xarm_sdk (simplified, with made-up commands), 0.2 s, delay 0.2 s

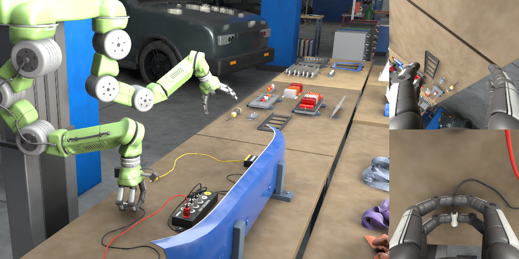R 363 -137 17, 3 -2 -100, 12 -99 2, 0, tips 19 -7 130, 18 5 130, -18 11 129, -18 -11 129. L 351 664 177, 28 50 -82, -80 -35 -49, 126, tips 18 74 147, 18 -74 147, -18 -74 147, -18 74 147. Base. Camera 1043 -1250 705, -37 88 -31, 92 40 2
right.set_servo_cartesian([363.1, -137.4, 17.3, 178.7, -1.8, 6.9])
right.set_gripper_position(0)
right.move_thumb(18.7, -6.5, 130.3)
right.move_index(18.4, 5.2, 130.5)
right.move_middle(-18.4, 10.7, 128.7)
right.move_ring(-18.4, -10.6, 128.5)
left.set_servo_cartesian([351.2, 663.6, 177.5, -149.2, 17.3, -56.2])
left.set_gripper_position(850)
left.move_thumb(18.4, 74.0, 146.6)
left.move_index(18.4, -74.1, 146.5)
left.move_middle(-18.4, -74.1, 146.5)
left.move_ring(-18.4, 74.1, 146.5)
base.move(0.0, 0.0, 0.0)

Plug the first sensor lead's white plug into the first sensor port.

right.set_servo_cartesian([383.4, -106.4, 64.1, 169.7, -20.1, 1.0])
right.move_thumb(18.3, 15.9, 110.0)
right.move_index(18.4, -28.2, 96.1)
right.move_middle(-18.4, -21.3, 101.7)
right.move_ring(-18.4, 20.6, 101.5)
left.set_servo_cartesian([350.8, 663.7, 177.6, -149.1, 17.3, -56.2])
